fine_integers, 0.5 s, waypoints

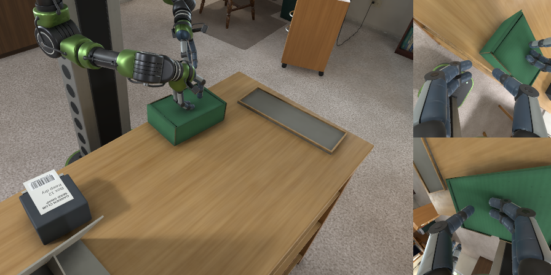R 459 10 98, 8 44 -89, -11 -89 -45, 26, tips 0 -23 146, 12 21 147, -12 20 147. L 325 125 116, 47 -15 -87, 45 -80 38, 36, tips 0 27 145, 12 -26 147, -12 -26 146. Base. Camera 1033 -637 746, -45 58 -68, 73 68 9
45855,970,9810,-26724,1739,-785,2606,0,-2275,14587,1152,2062,14661,-1152,2021,14699,32506,12502,11587,26690,8029,6120,3593,0,2705,14528,1152,-2596,14657,-1151,-2599,14611,0,0,0

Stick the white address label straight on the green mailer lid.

45524,-3822,12661,-27851,-69,-2522,3141,0,-2457,14583,1151,2308,14735,-1152,2398,14710,44122,8211,13518,30417,1574,2201,2216,0,1683,14323,1152,-1675,14506,-1151,-1822,14560,7,-12,-2
